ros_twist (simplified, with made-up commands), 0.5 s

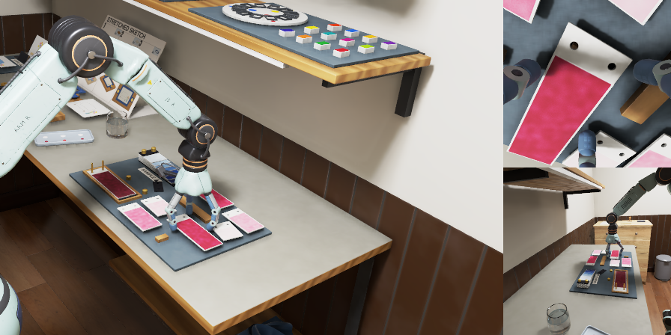R 500 9 31, -1 0 -100, 99 12 -1, 86, tips 0 -51 146, 44 26 147, -44 26 147. Base. Camera -144 -1111 833, 53 72 -44, 83 -54 10

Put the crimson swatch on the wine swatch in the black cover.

twist: {linear: {x: -0.005, y: 0.000, z: -0.012}, angular: {x: 0.00, y: 0.00, z: 0.00}}
gripper: {position: 0.086}
thumb: {thumb_x: 0.000, thumb_y: 0.000, thumb_z: 0.000}
index: {index_x: 0.000, index_y: 0.000, index_z: 0.000}
middle: {middle_x: 0.000, middle_y: 0.000, middle_z: 0.000}
cmd_vel: {linear: {x: 0.000, y: 0.000}, angular: {z: 0.000}}
